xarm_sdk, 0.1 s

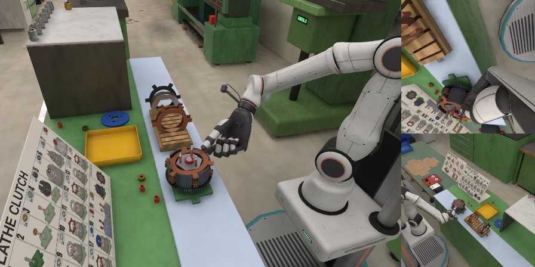R 460 -148 930, 87 50 0, -5 8 -100, 0, tips 23 57 177, 23 75 178, 9 64 89, -14 61 79, -31 59 72. Base. Camera 710 506 1498, -27 -77 -59, -95 30 4
arm.set_servo_cartesian([460.4, -147.9, 929.7, -89.9, 5.5, -60.0])
arm.set_gripper_position(0)
arm.move_thumb(23.0, 56.6, 176.7)
arm.move_index(23.3, 75.1, 178.5)
arm.move_middle(9.2, 64.0, 88.8)
arm.move_ring(-14.0, 61.2, 79.4)
arm.move_little(-31.3, 59.2, 72.4)
base.move(0.0, 0.0, 0.0)

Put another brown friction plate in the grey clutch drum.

arm.set_servo_cartesian([458.6, -147.2, 928.2, -89.7, 5.5, -60.1])
arm.move_thumb(32.4, 93.6, 159.7)
arm.move_index(30.1, 40.9, 162.3)
arm.move_middle(9.2, 64.1, 88.8)
arm.move_ring(-14.1, 61.6, 79.1)
arm.move_little(-30.7, 59.2, 72.4)
base.move(0.0, 0.1, 0.0)
